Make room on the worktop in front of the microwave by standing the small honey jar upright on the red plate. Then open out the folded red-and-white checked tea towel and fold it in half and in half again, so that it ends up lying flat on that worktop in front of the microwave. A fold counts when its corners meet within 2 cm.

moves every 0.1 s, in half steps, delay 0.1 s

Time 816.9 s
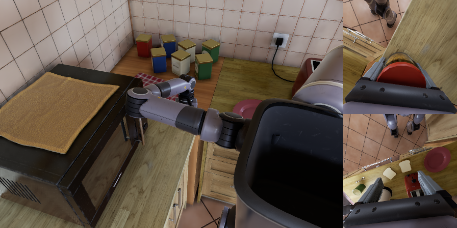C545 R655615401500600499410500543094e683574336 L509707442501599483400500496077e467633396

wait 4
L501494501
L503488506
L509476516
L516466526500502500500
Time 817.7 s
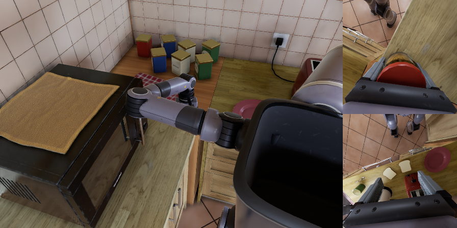C545 R655615401500600499410500543094e683574336 L510705443501599483400500496077e467633397

L527462545500504500500
L541466560500506500500
L556474568500508500500
L567480566500508500500
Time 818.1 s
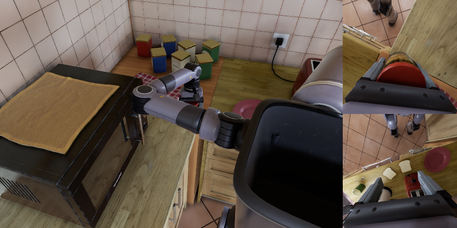C545 R655615401500600499410500543094e683574336 L518699455500598483400500501077e473639409

L580484549500508500500e553522571
L591488529501510501500e556518562
L599490508503510500500e554516554
L605496491500510500500
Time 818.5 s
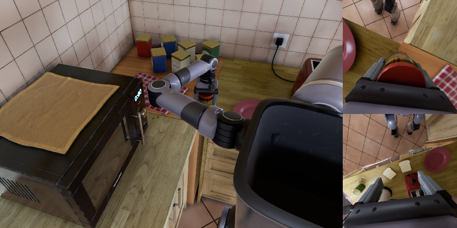C545 R655615401500600499410500543094e683573336 L538697462498598483400500508077e486644423

L607494487500510500500
L608494486501510499500
L608494486501510499500
L608494486500508500500
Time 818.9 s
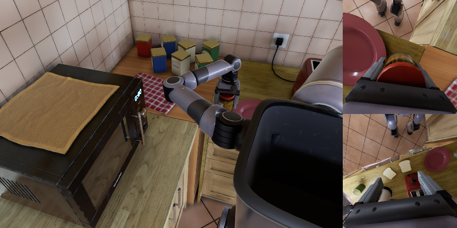C545 R655615401500600499410500543094e683574336 L561696459497599483401500516077e501648433

L606496486500508500500
L601500487501508499500
L590510489500508497500
L577520493
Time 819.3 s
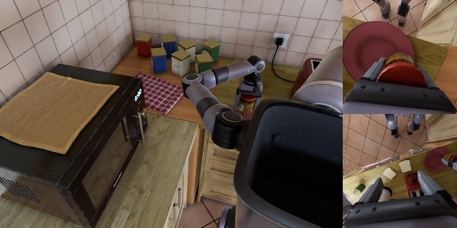C545 R656615401500600499410500543094e683574336 L583697456496598483402500521077e519651440

L557528494500502500500
L537532496
L519528497
L507520499
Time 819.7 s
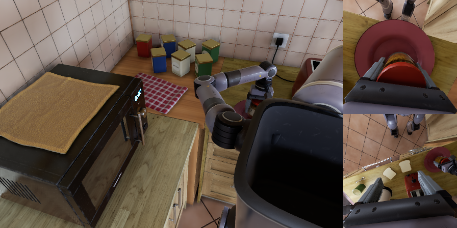C545 R656615401500600499410500543094e683574336 L593705456496598483402500522077e527654441

L501510499
L500506500
hold
hold
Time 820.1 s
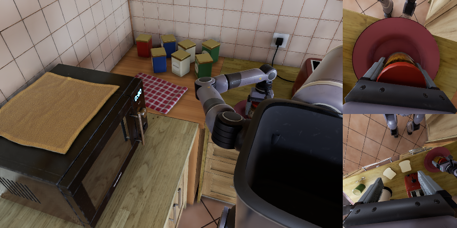C545 R655615401500600499410500543094e683574336 L593706455496599483403500522077e527655441

hold
hold
L500502500500500500517
hold
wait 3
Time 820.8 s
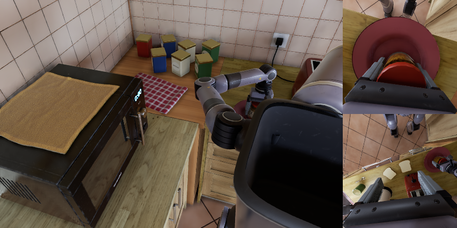C545 R655615401500600499410500543094e683574336 L593706456497599483402500522094e527655441

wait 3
L500494500
L500484503
L501468504
L503456506
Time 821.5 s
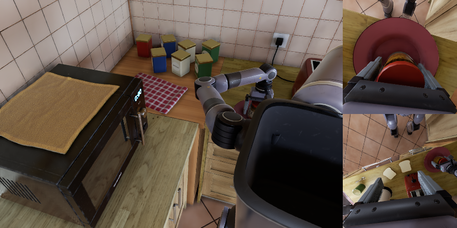C545 R656615401500600499410500543094e683574336 L593704456496599483403500522094e528653441

L502446509
L501440513e507464507
L495440518503496500500e498450507
L482444525508490500500e484454503
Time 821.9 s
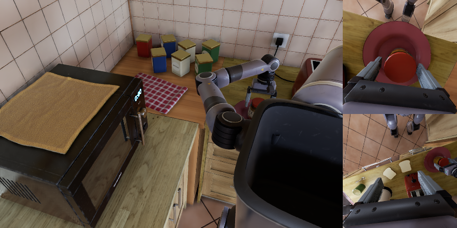C545 R656615401500600499410500543094e683574336 L593692458497599484402500522094e528645442

L467450535516484499500e469466498
L452460543521478497500
L449468546524476497500
L452474543523478498500
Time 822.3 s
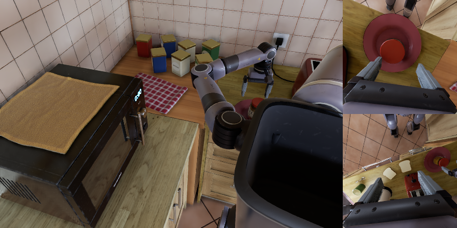C545 R656615401500600499410500543094e683573336 L585682466499600496400499508094e519640441

L464480532516482499500
L478488520510488499500
L490496509
hold
